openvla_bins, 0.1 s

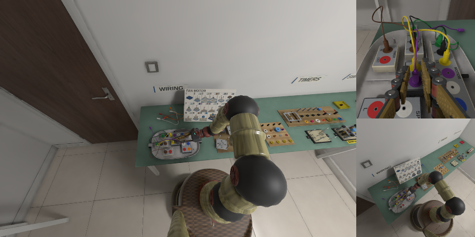R 2 172 928, -88 33 35, -10 -83 54, 20. Base. Camera 934, 0 -56 -83

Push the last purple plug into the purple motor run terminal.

128 125 123 128 128 128 40 128 128 128
